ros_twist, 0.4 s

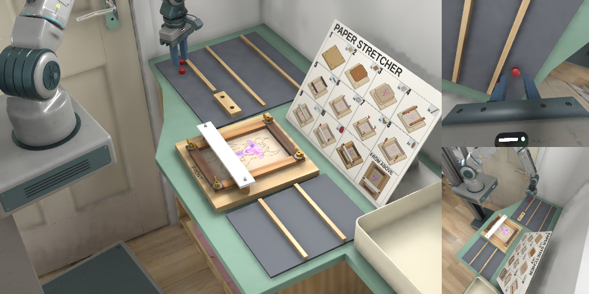R 560 208 56, 0 0 -100, -93 -37 1, 32. Base. Camera -226 -1227 1065, 41 65 -64, 81 -58 -7

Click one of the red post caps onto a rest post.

twist: {linear: {x: 0.000, y: 0.001, z: -0.022}, angular: {x: 0.00, y: 0.00, z: 0.01}}
gripper: {position: 0.032}
cmd_vel: {linear: {x: 0.000, y: 0.000}, angular: {z: 0.000}}
